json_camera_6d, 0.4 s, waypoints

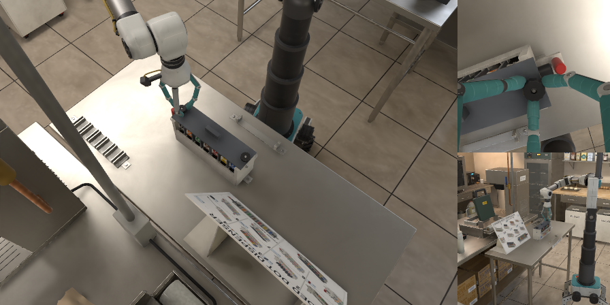R -140 -130 1058, -1 48 88, 2 -88 48, 23, tips 0 -17 199, 15 8 199, -16 9 199. Base. Camera 998, 1 -48 -88
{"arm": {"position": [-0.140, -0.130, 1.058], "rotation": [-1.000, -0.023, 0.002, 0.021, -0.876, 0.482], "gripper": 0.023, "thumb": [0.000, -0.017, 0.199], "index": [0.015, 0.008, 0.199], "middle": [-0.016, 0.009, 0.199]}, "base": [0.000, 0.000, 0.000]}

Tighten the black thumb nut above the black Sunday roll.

{"arm": {"position": [-0.139, -0.131, 1.058], "rotation": [-0.525, -0.750, 0.402, 0.851, -0.456, 0.259], "gripper": 0.008, "thumb": [0.000, -0.008, 0.196], "index": [0.003, 0.005, 0.195], "middle": [-0.002, 0.000, 0.194]}, "base": [0.000, 0.000, 0.000]}
